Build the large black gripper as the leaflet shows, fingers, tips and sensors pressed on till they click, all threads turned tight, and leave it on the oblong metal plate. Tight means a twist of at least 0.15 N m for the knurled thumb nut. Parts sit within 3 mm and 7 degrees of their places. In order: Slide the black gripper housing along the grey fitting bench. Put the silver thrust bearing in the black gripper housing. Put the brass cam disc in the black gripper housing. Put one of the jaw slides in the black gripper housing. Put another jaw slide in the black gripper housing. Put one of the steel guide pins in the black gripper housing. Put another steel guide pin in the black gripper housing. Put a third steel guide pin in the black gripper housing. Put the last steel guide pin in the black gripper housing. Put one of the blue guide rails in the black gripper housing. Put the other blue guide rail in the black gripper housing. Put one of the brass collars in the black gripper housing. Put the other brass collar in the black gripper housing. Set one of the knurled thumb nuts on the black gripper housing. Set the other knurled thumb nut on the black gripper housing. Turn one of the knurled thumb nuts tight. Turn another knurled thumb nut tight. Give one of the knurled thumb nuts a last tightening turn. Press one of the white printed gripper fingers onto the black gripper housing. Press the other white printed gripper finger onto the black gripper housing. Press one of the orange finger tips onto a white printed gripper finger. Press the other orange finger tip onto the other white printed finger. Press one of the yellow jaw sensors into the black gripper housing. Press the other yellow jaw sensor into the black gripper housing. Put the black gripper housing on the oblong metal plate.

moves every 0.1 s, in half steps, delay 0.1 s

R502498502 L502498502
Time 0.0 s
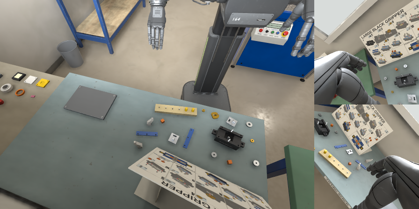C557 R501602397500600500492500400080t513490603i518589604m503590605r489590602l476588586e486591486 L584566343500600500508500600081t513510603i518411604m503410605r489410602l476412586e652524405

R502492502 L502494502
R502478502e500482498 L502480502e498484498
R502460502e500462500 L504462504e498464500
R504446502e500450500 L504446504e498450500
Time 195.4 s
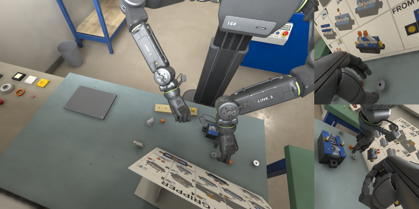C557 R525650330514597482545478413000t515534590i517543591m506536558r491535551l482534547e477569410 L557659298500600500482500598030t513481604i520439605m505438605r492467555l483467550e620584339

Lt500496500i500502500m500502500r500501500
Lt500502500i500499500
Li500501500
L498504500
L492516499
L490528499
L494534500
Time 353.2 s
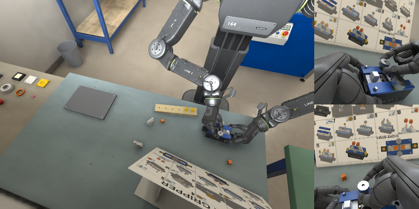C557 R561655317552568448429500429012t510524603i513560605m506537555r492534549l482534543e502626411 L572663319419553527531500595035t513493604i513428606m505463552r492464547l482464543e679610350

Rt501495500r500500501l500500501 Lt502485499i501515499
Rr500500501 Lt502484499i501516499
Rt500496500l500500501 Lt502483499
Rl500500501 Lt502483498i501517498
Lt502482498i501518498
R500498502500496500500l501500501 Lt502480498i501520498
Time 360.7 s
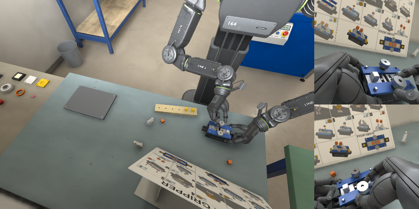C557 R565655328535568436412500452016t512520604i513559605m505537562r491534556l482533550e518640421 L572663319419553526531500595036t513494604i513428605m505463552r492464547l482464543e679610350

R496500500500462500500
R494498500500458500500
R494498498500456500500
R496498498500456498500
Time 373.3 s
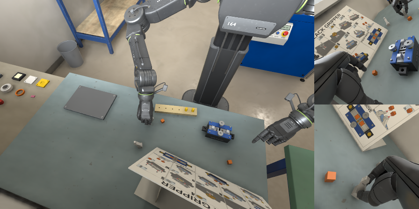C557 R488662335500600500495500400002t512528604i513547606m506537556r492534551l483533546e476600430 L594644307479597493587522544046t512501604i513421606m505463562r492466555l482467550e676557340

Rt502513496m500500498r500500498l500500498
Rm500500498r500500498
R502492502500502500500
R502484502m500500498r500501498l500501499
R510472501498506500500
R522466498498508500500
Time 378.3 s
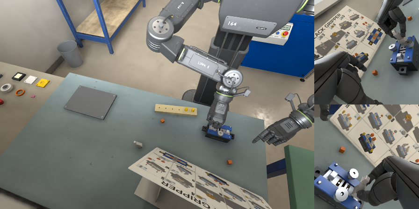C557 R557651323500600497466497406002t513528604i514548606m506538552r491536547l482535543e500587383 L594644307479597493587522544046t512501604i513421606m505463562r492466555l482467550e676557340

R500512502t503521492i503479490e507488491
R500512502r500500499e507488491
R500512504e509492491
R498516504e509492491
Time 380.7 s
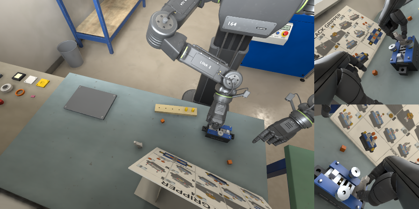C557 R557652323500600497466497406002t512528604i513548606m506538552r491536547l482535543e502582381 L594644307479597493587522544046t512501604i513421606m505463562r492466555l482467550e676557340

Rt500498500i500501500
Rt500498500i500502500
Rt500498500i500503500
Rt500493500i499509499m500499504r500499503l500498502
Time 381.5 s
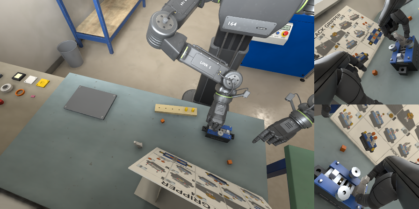C557 R557652323500600497466497406013t512521605i512557605m506537558r492534552l482533547e502582381 L594644307479597493587522544046t512501604i513421606m505463562r492466555l482467550e676557340

R500474502m499500502r500500502l500500501e504468494
R500458502l500500501e503444492
R500446502r500500502l500500501e503432492
R500446504m500500502l500500501e506438496
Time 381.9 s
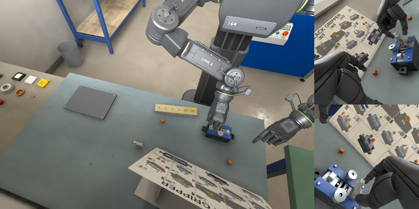C557 R557647323500600497466497406014t512521605i512558605m505537559r492534554l482533548e502574380 L594644307479597493587522544046t512501604i513421606m505463562r492466555l482467550e676557340

R498450504l500500501e502448500
R498464504m500500502r500499501e498472502
R498478502m500500502l501500501e502486500
hold
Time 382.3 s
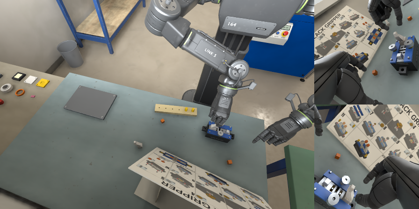C557 R557640324500600497466497406013t512521605i512558605m505536561r492534556l482533549e502568380 L594644307479597493587522544046t512501604i513421606m505463562r492466555l482467550e676557340

hold
hold
hold
B501497500
B504489500
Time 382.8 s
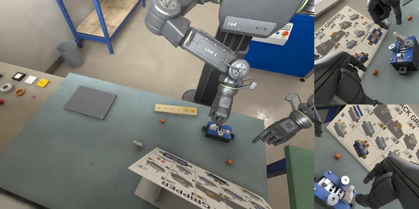C557 R556640324500600497466497406013t512521605i512558605m505536562r492533556l482533550e501568380 L594644307478597493587522544046t512501604i513421606m505463562r492466555l482467550e675557340

B508477500
B512465500
L488498503 B515455500
B517448501
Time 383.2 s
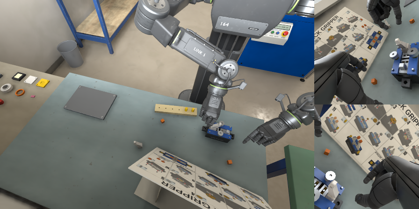C557 R541640323500600497466497406013t512521605i512558605m505536562r492533556l482533550e486568380 L579644307478597493587522544046t512501604i513421606m505463562r492466555l482467550e660557340

B519444501
B520441500
B520441500
B519445501
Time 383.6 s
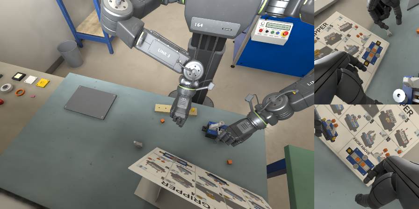C557 R514640323500600497466497406013t512521605i512558605m505536562r492533556l482533550e460568379 L552644307479597493587522544046t512501604i513421606m505463562r492466555l482467550e634557340

B517451500
B514459500
B510469500
B506480500
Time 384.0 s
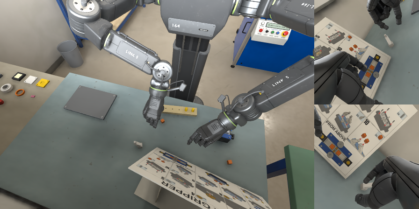C557 R494640322500600497466497406013t512521605i512558605m505536562r492533556l482533550e440568379 L532644306479598493587522544046t512501604i513421606m505463562r492466555l482467550e614557339

B503491500
hold
hold
hold
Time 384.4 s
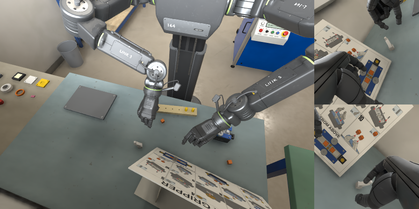C557 R493640322500600497466497406013t512521605i512558605m505536562r492533556l482533550e438568379 L531644306479597493587522544046t512501604i513421606m505463562r492466555l482467550e612557339

hold
hold
hold
hold
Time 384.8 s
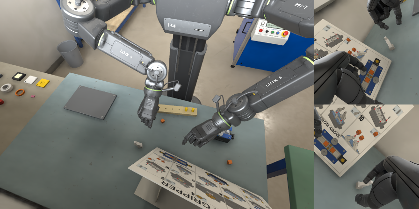C557 R492640322500600497466497406013t512521605i512558605m505536562r492533556l482533550e438568379 L530644306479597493587522544046t512501604i513421606m505463562r492466555l482467550e612557339

hold
R491500513496484500500 L482498503500486498500t500494500i500505500e473490492
R476500526492470501500 L462498505502472496500t500489500i500510500e443480484
R443502545490458501500 L442498507503460492500t500488500i500511500e414470481
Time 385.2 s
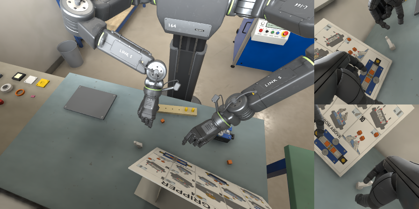C557 R491640324500600495473495404013t512521605i512558605m505536562r492533556l482533550e435567381 L528644306479598492584522550039t512496604i513426606m505463562r492466555l482467550e608556338

R414502557490454501500 L432500507503456492500t500489500i500511500e398474480
R393506567490454499500 L422502508503456492500t500491500i500511500e392486482
R385506569490454499500 L414502507503456492500t500491500i500505500e392502484
R385510569490452497500e408518662 L410502507503456492500t500497500i500506500e397516488
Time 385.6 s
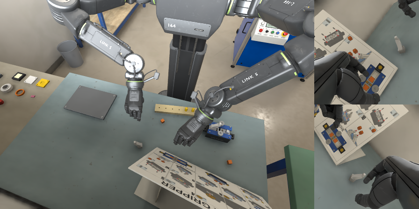C557 R475641333502599489500489401013t512521605i512558605m505536562r492533556l482533550e418567400 L515645307486599491569516570020t512484604i513438606m505463562r492466555l482467550e591553335

R389512565490452497500e429530666 L410502507506456494500t501493499i501512498m500500499r500500499e401532490
R400514554492452497500e449528644 L408506509506456494500t501500500i500503500m500500501r500501500e407544493
R413514543492454497500e468510609 L408506509506456494500t501493499i501507498m499500500r500500499e409554497
R436512531490454495500e487486561 L410508507506456496500t499501500i499496500m500500501r500500501e414568501
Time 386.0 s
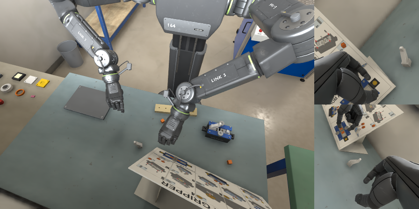C557 R457643343507599485528484405013t512521605i512558605m505536562r492533556l482533550e407571425 L500645307493599491549511586013t513479604i513445605m505464562r492466555l482467550e575559334

R456510522489456493500e501450510 L416510507508456495500t499501500i499497500e418578506
R473504508492470495500e507448485 L426512504508456497500e421576510
R484498499494486498500e507462481 L436512503508456497500e419562518
Re503482490 L448514504506456498500
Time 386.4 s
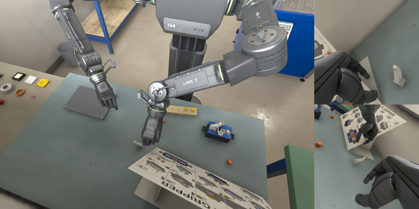C557 R451645345514597482545478413013t512521605i512558605m505536562r492533556l482533550e407564427 L486648308498600495525505597015t512480604i512442605m505464563r492466556l482467550e562570335

L458514505506456498500
R502498504 L472514504506456500500e440546525
L482514503506458500500e454548524
L494512500504470500500e471538516
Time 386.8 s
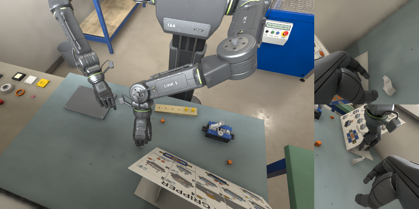C557 R450645345514597482545478414013t512521605i512558605m505536562r492533556l482533550e408563427 L480650308500600499500501600015t512480604i512442605m505464563r492466556l482467550e551577339

hold
hold
L502498502
hold
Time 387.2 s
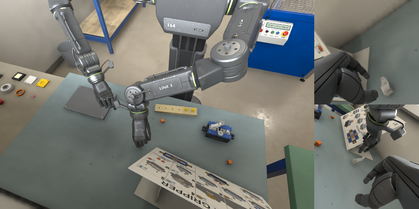C557 R451645345514597482545478414013t512521605i512558605m505536562r492533556l482533550e408563427 L480651308501600500493500600015t512480604i512442605m505464563r492466556l482467550e549580340

hold
hold
hold
R508500501 L504500502
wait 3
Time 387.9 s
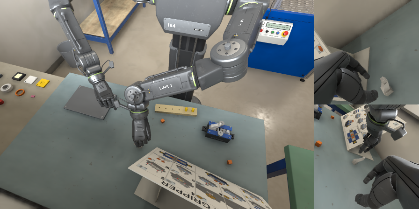C557 R451645345514597482545478414013t512521605i512558605m505536562r492533556l482533550e407564427 L480651308500600500493500600015t512480604i512442605m505464563r492466556l482467550e549580340

hold
L496502500
L490508501e489522509
L490518501500500502500e489532509
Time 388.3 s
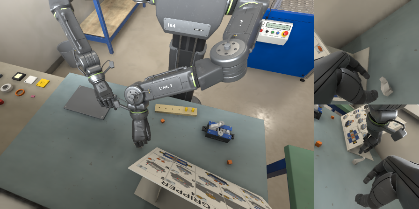C557 R451645345514597482545478414013t512521605i512558605m505536562r492533556l482533550e407565427 L479652308500600500493500600015t512480604i512442605m505464563r492466556l482467550e549581341

L496526502e495536508
L502532502e499538508
L504534502e495538508
L504536502500500500500e495538510
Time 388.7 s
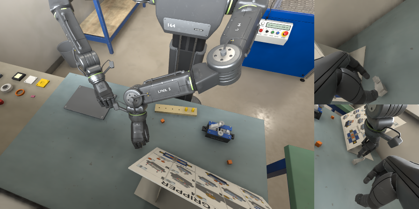C557 R451645345514597482545478414013t512521605i512558605m505536562r492533556l482533550e407565427 L478657308500600500493500600015t512480604i512442605m505464563r492466556l482467550e548587342

L502534502e497536512
L502524502e497530510
L502516502e499524508
hold
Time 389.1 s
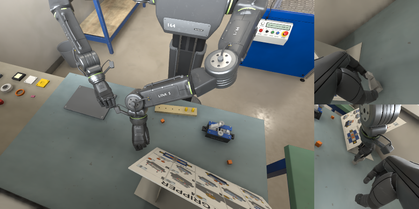C557 R451645345514597482545478414013t512521605i512558605m505536562r492533556l482533550e407565427 L478662308500600500493500600015t512480604i512442605m505464563r492466556l482467550e548592343

hold
hold
Lt500498500i500501500
Lt500496500i500504500
Lt500496500
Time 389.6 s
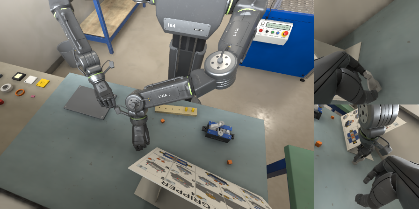C557 R451645345514597482545478414013t512521605i512558605m505536562r492533556l482533550e407565427 L478662308500600500493500600013t512479604i513443605m505464563r492466556l482467550e548593343

Lt500496500i500504500
Lt500497500i500504500
Lt500497500i500504500
Lt500497500i500504500
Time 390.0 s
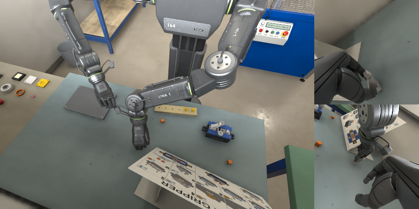C557 R451645345514597482545478414013t512521605i512558605m505536562r492533556l482533550e407565427 L478662308500600500493500600006t513474604i513448605m505464563r492466556l482467550e548593343

Lt500497500i500504500
Lt500497500i501504500
Lt500500501i500501500
Lt501496499i501504499m500500499r500500499
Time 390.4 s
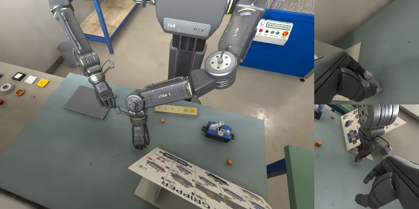C557 R451645345514597482545478414013t512521605i512558605m505536562r492533556l482533550e407565427 L478662308500600500493500600003t513473605i513450606m505464563r492466556l482467550e548593343

Lt501491497i501508497m500500497r500500497l501500498
Lt501488496i502511496
Lm500500497
Li502512496m500500497r500500498l501500498
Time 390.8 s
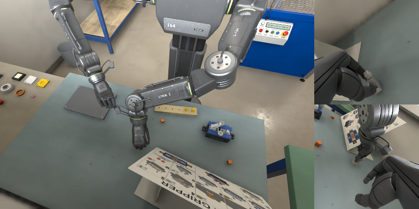C557 R451645345514597482545478414013t512521605i512558605m505536562r492533556l482533550e407565427 L478662308500600500493500600001t513471604i514451605m505463560r492466553l482467548e548593343

Lr500500498
Lt501489497m500500497r500500498l500500498
Lt501488496r500500498l500500498
hold
L504494502m500500498r500500498l500500498
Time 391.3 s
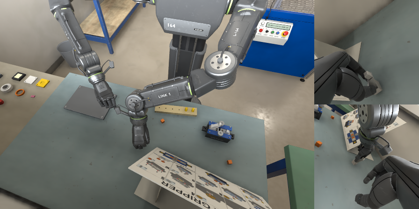C557 R451645345514597482545478414013t512521605i512558605m505536562r492533556l482533550e407565427 L478662308500600500493500600001t513472604i514452605m506463556r492466551l482467545e548593343

L504488502
L504478502e506504498
L502468500m500499498r499499498l500499499e508504497
L502460502
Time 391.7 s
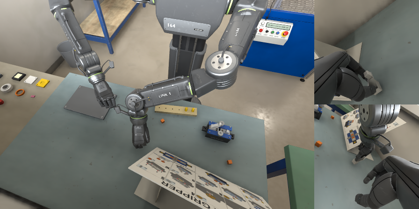C557 R451645345514597482545478414013t512521605i512558605m505536562r492533556l482533550e407565427 L478660308500600500493500600001t513471604i514452605m506463555r492466549l482467544e549593343

L502450502
L502444502e505470490
R504498502 L502442502e501456488
L504446500e499452490
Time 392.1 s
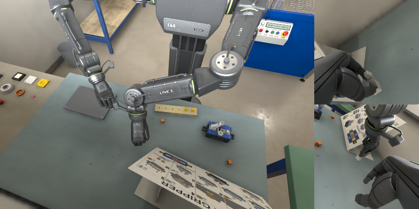C557 R451645345514597482545478414013t512521605i512558605m505536562r492533556l482533550e407565427 L478652308500600500493500600002t513471604i514452605m506462553r491466548l482466543e551588341

L504454500t502489496r500499499l500499500e497452492
L502464502
hold
L502490502
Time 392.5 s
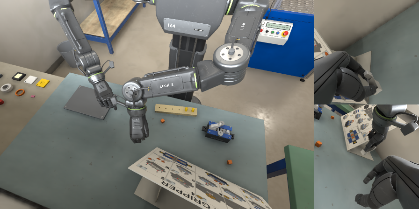C557 R451645345514597482545478414013t512521605i512558605m505536562r492533556l482533550e407565427 L478645308500600500493500600002t513471604i514452605m506462553r491465547l482465543e551582340

hold
hold
hold
B498506500
B494517500
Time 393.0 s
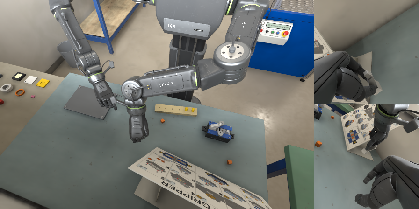C557 R451645345514597482545478414013t512521605i512558605m505536562r492533556l482533550e408564427 L478644308500600500493500600002t513471604i514452605m506462553r491465547l482465543e552582340

B490529500
B487540500
B484549499
B482555499
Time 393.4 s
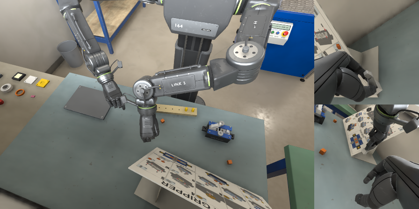C557 R466644345514597482545478414013t512521605i512558605m505536562r492533556l482533550e426565428 L493644308500600500493500600002t513471604i514452605m506462553r491465547l482465543e570581339

B481558500
B480559500
B480558499
B482554499
